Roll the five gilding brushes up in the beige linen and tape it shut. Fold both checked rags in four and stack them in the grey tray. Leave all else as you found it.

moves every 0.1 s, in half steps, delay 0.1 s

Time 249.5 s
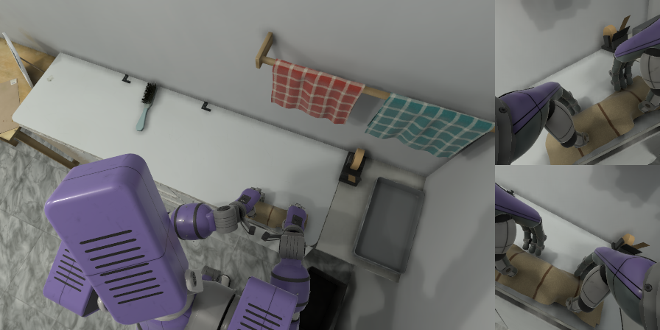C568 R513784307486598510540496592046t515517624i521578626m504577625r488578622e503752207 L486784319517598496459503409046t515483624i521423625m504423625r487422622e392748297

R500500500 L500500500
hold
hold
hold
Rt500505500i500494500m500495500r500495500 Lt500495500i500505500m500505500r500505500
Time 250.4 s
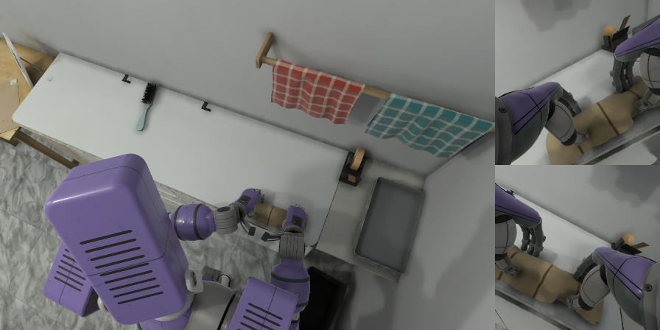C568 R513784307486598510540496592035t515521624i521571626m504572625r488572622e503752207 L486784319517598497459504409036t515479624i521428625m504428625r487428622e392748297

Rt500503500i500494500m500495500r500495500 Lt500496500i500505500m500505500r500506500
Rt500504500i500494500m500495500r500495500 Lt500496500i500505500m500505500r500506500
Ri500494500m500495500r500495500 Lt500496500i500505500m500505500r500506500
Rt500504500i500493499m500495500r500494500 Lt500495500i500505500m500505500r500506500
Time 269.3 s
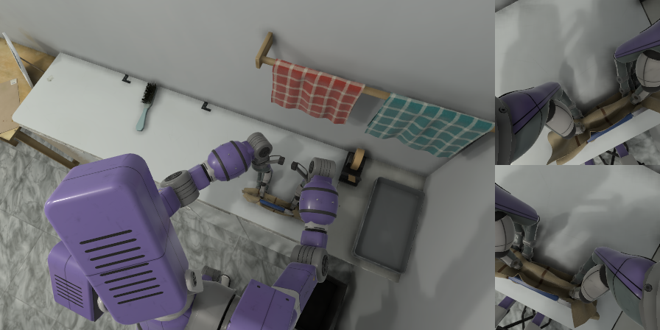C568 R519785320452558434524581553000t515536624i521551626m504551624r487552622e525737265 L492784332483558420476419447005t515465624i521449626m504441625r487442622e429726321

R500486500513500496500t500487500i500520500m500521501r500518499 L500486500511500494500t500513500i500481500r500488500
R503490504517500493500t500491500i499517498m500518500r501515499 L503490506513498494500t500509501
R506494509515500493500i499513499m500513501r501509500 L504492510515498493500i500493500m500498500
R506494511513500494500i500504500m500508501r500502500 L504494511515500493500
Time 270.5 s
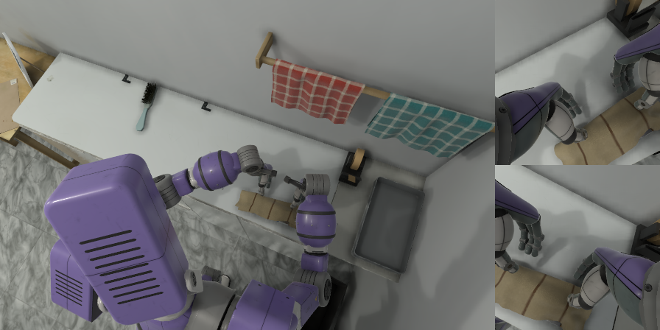C568 R520780323464585462535550579032t515523624i521570625m504570625r487571621e526744249 L493778335496585448465450421031t515477625i521430626m504430625r487430622e413732320

R497486496521500490500 L499488496519500493500
R497486496519500493500 L499486496519500491500
R497484496519500493500 L497486496519500491500
R499484496519500491500 L497486496521500490500
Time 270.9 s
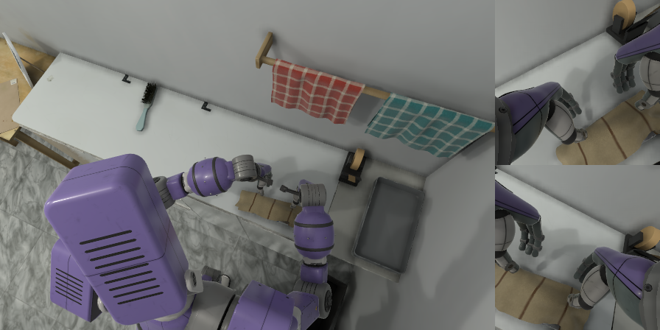C568 R520776323470592476538534586032t515523624i521570625m504570625r487571621e526746242 L493776335502592461462465414031t515477625i521430626m504430625r487430622e408734319

R499484494519500491500 L497486496521500490500
R497484494519500493500 L499486494517500493500e482500501
R497488496515500495500 L499490496513500494500
R500492498510500496500 L500492498511500494500
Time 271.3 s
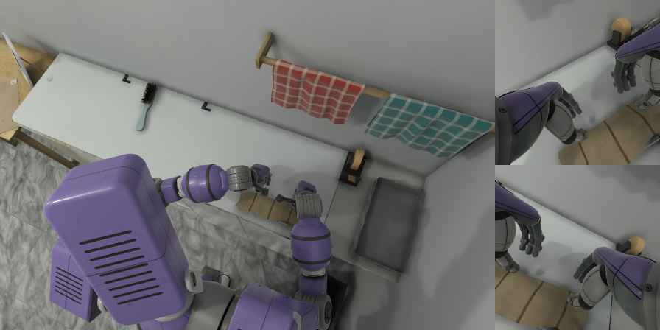C568 R520773322476596489540520590032t515523624i521570625m504570625r487571621e525747235 L493773335508596474460479411031t515477625i521430626m504430625r487430622e404735319

R500496500506500497500
hold
hold
hold
R495500495502500500500t500497500i500503500m500504500r500503500 L497500494502500500500t500502500i500498500m500498500r500498500
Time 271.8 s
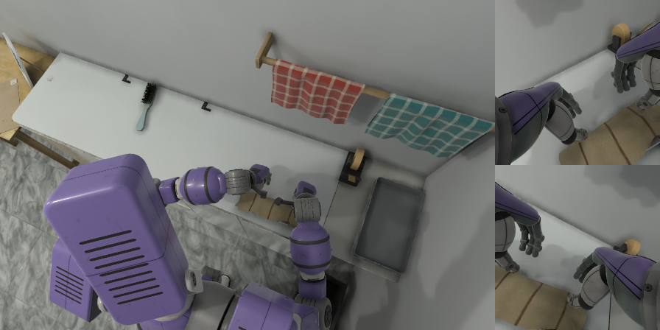C568 R520773323477597492540517590032t515523624i521570625m504570625r487571621e525747234 L493772335509597477460482410031t515477625i521430626m504430625r487430622e404735319

R490500490506500497500t500496500i500504500r500504500 L492500489506500497500t500504500i500495500m500495500r500495500
R487500482511500496500 L487500482511500494500i500496500
R484500478515500495500 L486500476515500493500
R482502477515500495500 L486502476515500491500
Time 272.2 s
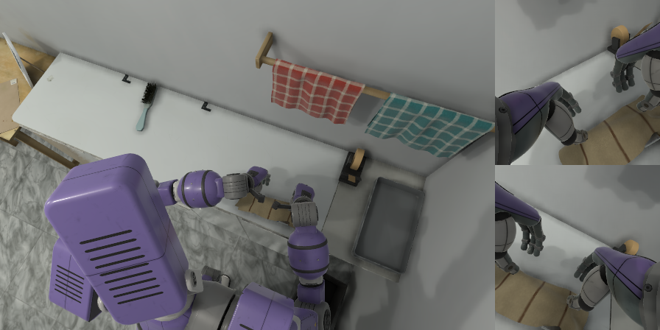C568 R518773321479598496540512591039t515520624i521574625m504574625r487575621e524748229 L491772333512598482460488409038t515480625i521426626m504426625r487426622e401736317

R482502477515500495500 L486502476515500491500
R482500477517500495500 L484502476515500491500
R480500477519500495500 L483502474517500491500
R480502477519500493500 L483502474519500491500
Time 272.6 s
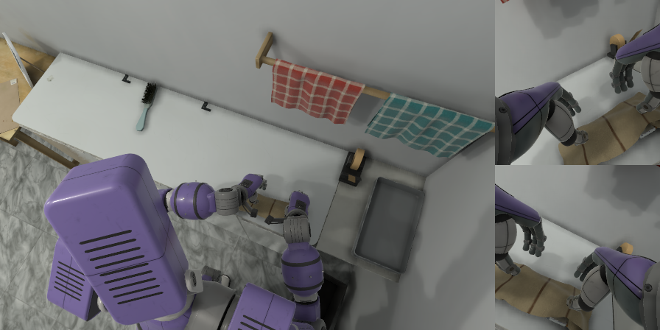C568 R514773315483598511540497592040t515519624i521574625m504574625r487575621e519749214 L488773327519598495459503409040t515480625i521426626m504425625r487425622e393740312

R480502479519500493500 L486504476517500491500
R480504479519500495500 L486504476519500491500
R480506479519500495500 L484506476520500488500e470506481
R478506479521500492500 L484508476518502489500e468504481
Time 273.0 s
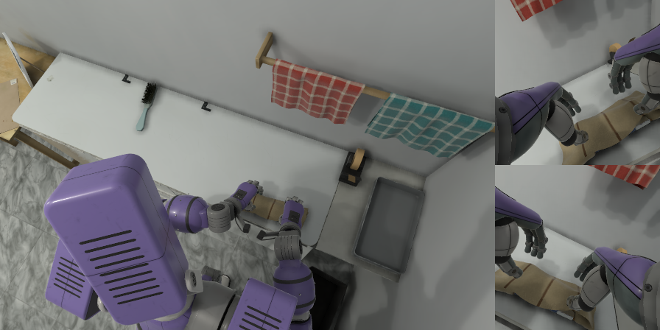C568 R510773311488596525540481590040t515519624i521574625m504574625r487575621e513748202 L485773322526596509460519410040t515480625i521426626m504425625r487425622e387742307

R479508481521500492500 L484510478519502491500e472508477
R479512481521500492500 L484510478518500489500
R480514481521500492500 L484512480518500489500
R483514485521498492500 L487514482520500488500
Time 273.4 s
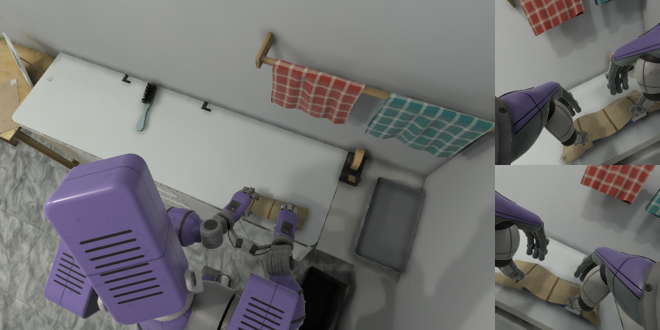C568 R506775308493592538538467586040t515519624i521574625m504574625r487575621e506746193 L482775319533592520462533414040t515480625i521426626m504425625r487425622e382743303

R483516487521498494500 L487516484520500488500
R488514490521500494500 L490516490519502491500
R493516493521500492500 L495516493519502491500
R497522496517500493500 L497520496517500491500
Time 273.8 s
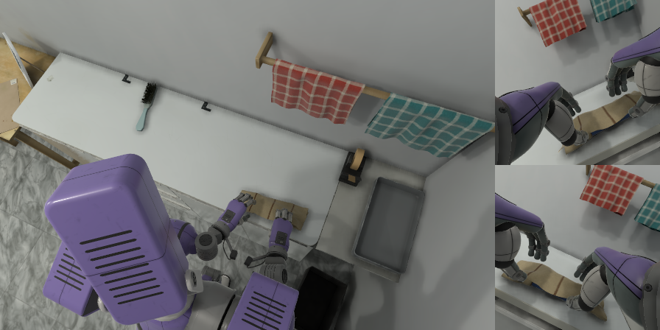C568 R503778305498584554535450579040t515519624i521574625m504574625r487575621e492743185 L479778316541584535465550421040t515480625i521426626m504425625r487425622e377745296

R500526498513500494500 L499526496513500494500
R500522502513500494500 L502524502513500494500
R503518506515500493500 L503518508515500493500e508502499
R506510513511500496500 L504510513511500494500
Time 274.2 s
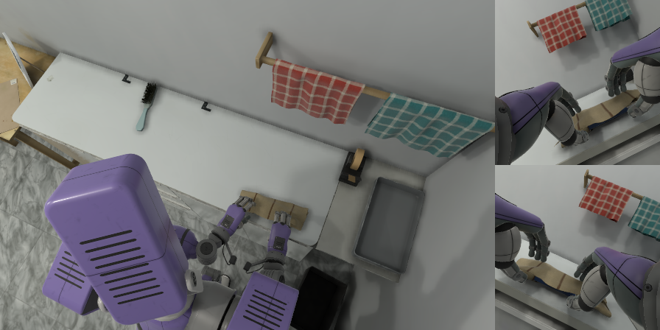C568 R503782306502577564532439573040t515519624i521574625m504574625r487575621e484743186 L480782316546577544468561427040t515480625i521426626m504425625r487425622e377746294

R510504521508500497500 L509502519508500497500
R507500519 L509500519
R506500513502500500500 L507500515502500500500
R503500508
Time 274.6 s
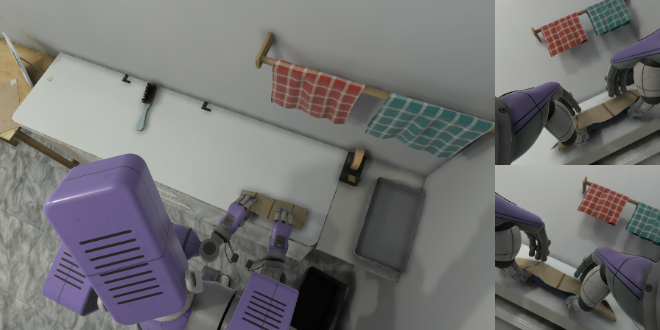C568 R504783309504574567530435570040t515519624i521574625m504574625r487575621e484745190 L481783320547574548469565431040t515480625i521426626m504425625r487425622e379746295

L500500502
hold
hold
L500500500
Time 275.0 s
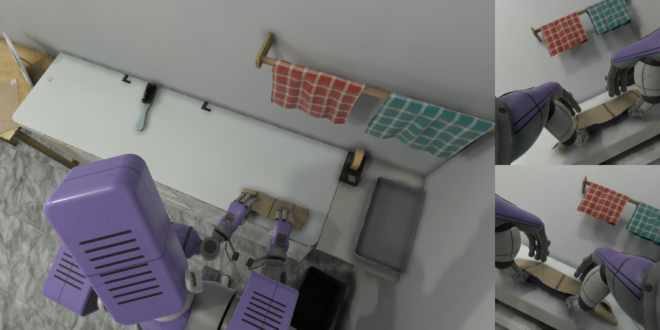C568 R505783310503574568530435569040t515519624i521574625m504574625r487575621e484745190 L481783320547574548469565431040t515480625i521426626m504425625r487425622e379746295

hold
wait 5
Re488500502
Re486500502
R500500498504500499500t500505500i500496500m500496500r500496500 L500500500502500498500t500494500i500505500m500504500r500505500
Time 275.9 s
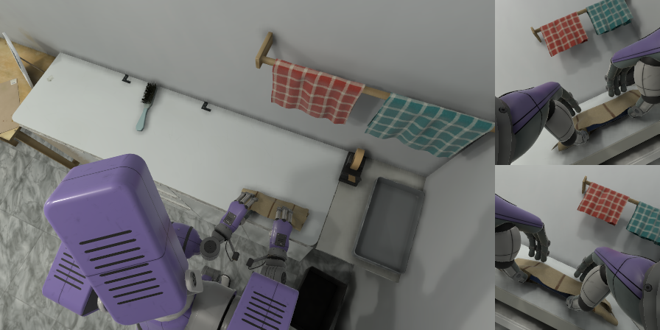C568 R505783310503574568531435569040t515519624i521574625m504574625r487575621e484745190 L481783320547574548469565431040t515480625i521426626m504425625r487425622e379746295

R497498496510500496500m500495500e499498496 L500496498509500494500i500506500m500505500
R497496496513502494500t500505500i500496500m500495500r500496500e513498494 L497496496513500494500t500494500i500506500m500505500r500505500
R502494498517502491500t500504500i500496500m500495500r500496500 L497496496515500493500t500495500i500506500m500505500r500505500
R504498497517504491500t500504500i500496500m500495500r500496500 L500496498515500493500t500495500i500506500m500505500r500505500
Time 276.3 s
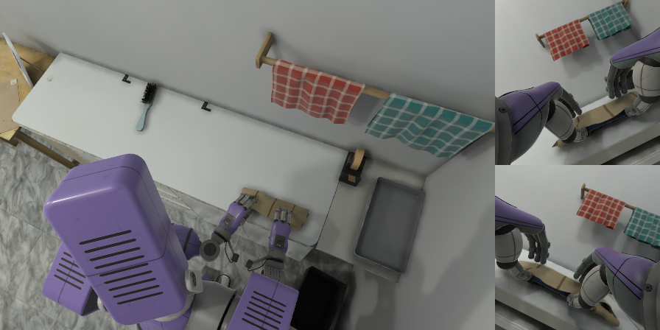C568 R504782310505568573529429565030t515524624i521570625m504569625r487571621e484745189 L481782320550568553472571436028t515475625i521432626m504431625r487430622e379746295

R504500499515502493500t500504500i500496500m500495500r500496500 L502498502515500493500t500495500i500506500m500505500r500505500
R500498502513500494500t500504500i500496500m500495500r500496500 L500500502513500494500t500495500i500506500m500505500r500505500
R498502500t500504500i500496500m500495500r500496500 L500502498t500495500i500506500m500505500r500505500
R499504496t500504500i500495500m500495500r500496500 L499504496t500495500i500506500m500505500r500505500
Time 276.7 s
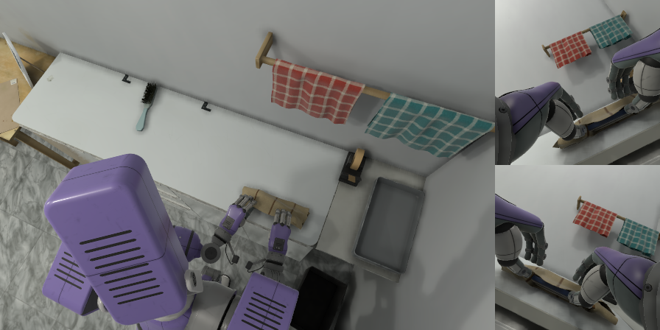C568 R504781310509560579525421556020t515529624i521565625m504563625r487566621e490745189 L481782320553560560475579443015t515469625i521440626m504437625r487437622e380747293

R499504496t500504500i500495500m500495500r500496500 L500504498t500495500i500506500m500505500r500505500
R500506498t500504500i500495500m500495500r500496500 L500504498t500495500i500507500m500505500r500505500
R498506498t499504500i500495500m500495500r500496500 L499504496t500495500i500507499m500505500r500505500
R497506496t499504500i500495500m500495500r500496500 L497506496502500500500t500495500i500507498m500505500r500505500
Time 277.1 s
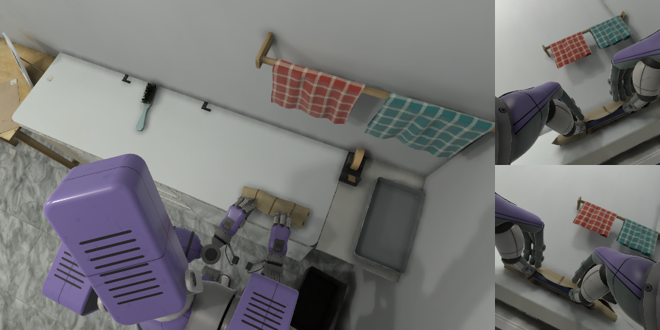C568 R504783309509560579525421556008t515534624i521558625m504556625r487560621e490745189 L481782319553560560475579443001t515462625i521448626m504444625r487444622e380747293

Rt500504500i500495500m500495500r500496500 L498506498t500494500m500505500r500506500
R500504498t500505500i500495500r500495500 L500504498t500492499i500504499m500505500r500506500
Rt500505500i500495500m500495500r500495500 Lt500491499m500506500r500506500
Rt500500499i500494500m500495500r500495500 Lt500495498i500501499m500502499
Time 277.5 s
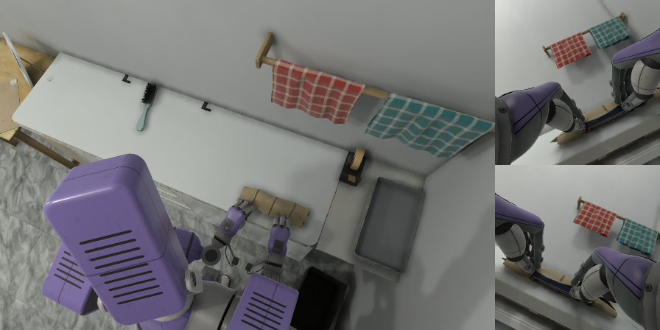C568 R504783309509560579525421556000t515537625i521553626m504551626r487554621e491745189 L481783319553559560475579444000t515459626i521450625m504449626r487451622e381748292

Rt500500499i500494498r500495500 Lt501490497i499504498m500503498
Rt501508498i500497499m500498498r500494500 Lt502483495i499509497m500506497
Rt501515496i500497498m500497497 Lt502480494i499509496m500507497
Rt502519494i500497498m500497497
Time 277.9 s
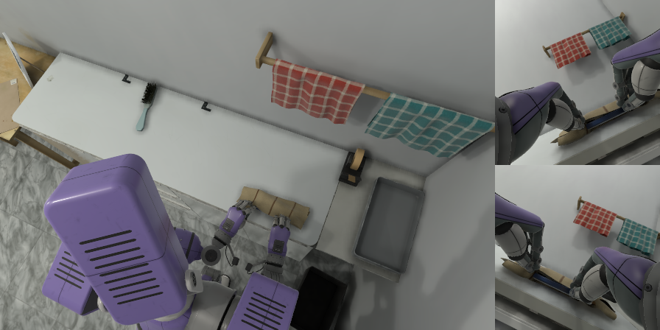C568 R504783309509560579525421556000t515536625i520546624m504549626r487549622e491745189 L481783319553559560475579444000t513459626i522452625m503449626r487453622e381748292

Rm500495498r501497499 Lm501507497
Rt502516495
Rt503515495
hold
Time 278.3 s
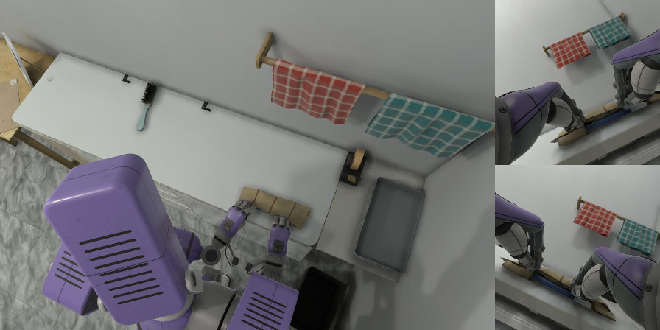C568 R504783309509560579525421556000t513539624i521546624m504547625r488546621e491745189 L481783319553559560475579444000t514456625i522451625m503450626r487453622e381747292

Rt503516495
hold
Ri499496498
Rm501497498
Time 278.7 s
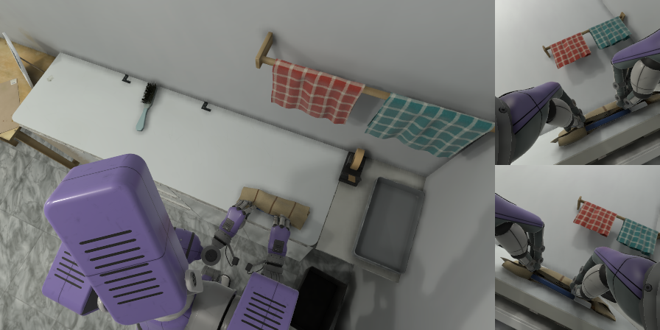C568 R504783309509560579525421556000t513540625i521546624m504547625r488546621e491745189 L481783319553559560475579444000t514456625i522451625m503450626r487453622e381747292

Ri499495498m501496498e488500500
Rt504516495e476500502
Re470500503
Re470500505
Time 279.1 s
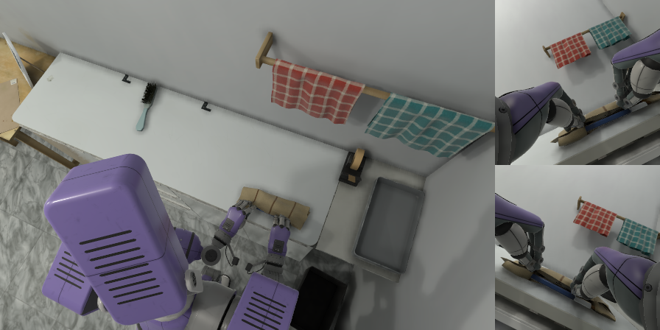C568 R504783309509560579525421556000t513540625i520547624m504547625r488546621e486745189 L481783319553559560475579444000t514456625i522451625m503450626r487453622e381747292

Re470500505
Re473500507
R500498500e478500504 L500500500498500500500
R500492502496500503500e490500500 L500496500494500501500
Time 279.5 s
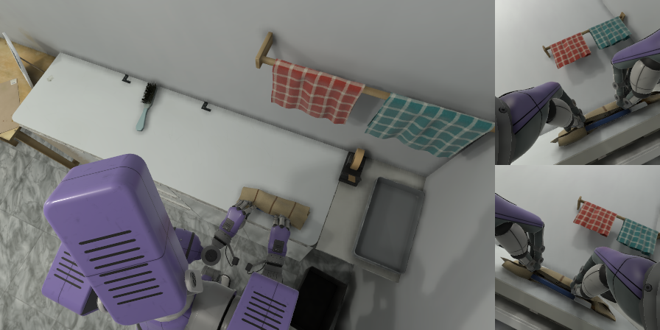C568 R504783309509560579525421556000t513540625i521547624m504547625r488546621e482745190 L481783319553560560475579444000t514456625i522451625m503450626r487453622e381747292

R503486504492500503500e501498496 L500490502492500503500
R503480508489498504500e509498494 L501484506489500506500
R504478511487498506500 L503480508485500507500
R506476511487500506500 L504478510485500507500
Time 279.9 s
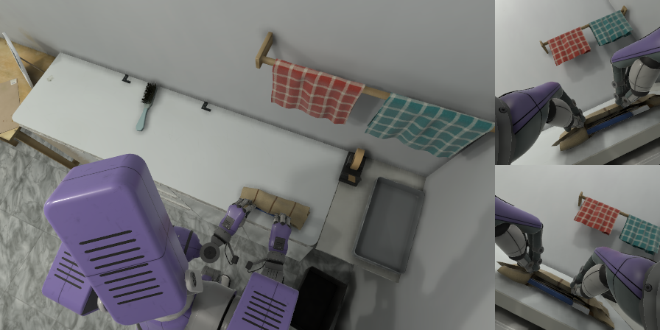C568 R505780310506566574528427563000t513540625i521547624m504547625r488546621e482745190 L481780320551567555473573437000t514456625i522451625m503450626r487453622e379746294

R506476513487500506500 L504478511485500507500
R507478515485500507500 L506478511485500507500
R507478515485500507500 L507476515485500507500
R507478515487500506500 L507480515487500506500
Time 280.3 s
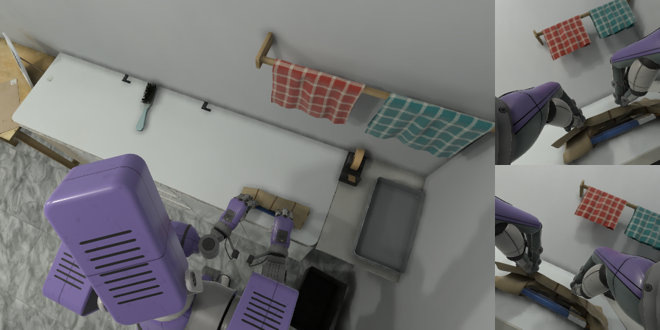C568 R506775313503575567531436570000t513540625i521547624m504547625r488546621e485746191 L482776322547575546469563429000t514456625i522451625m503450626r487453622e378745297

R507480517487500506500 L507480517487500506500e506490525
R507482519485500507500e530512521 L507480519487500506500
R507484519485500507500 L510484521485500507500
R510484521485500507500 L510486521485500507500
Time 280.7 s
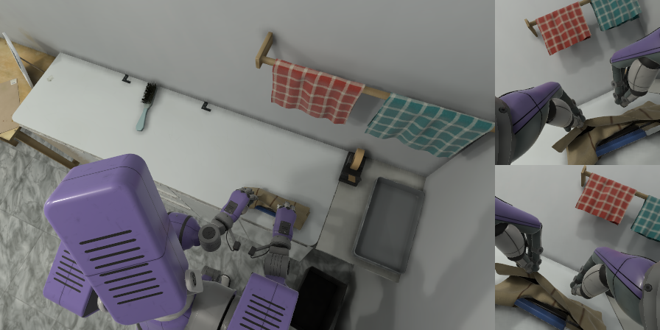C568 R507771317499581558534446577000t513540625i521547624m504547625r488546621e491749196 L484772326543582538466554423000t514456625i522451625m503450626r487453622e380743302

R510486523485500507500e538512534 L510486521485500507500
R512488522485500507500t502503499i500503501m500503500r500505500e539512538 L510488523485500507500
R512490522485500507500t501502499i501504501 L510488525485500507500
R510492525485500507500 L510490525485500507500
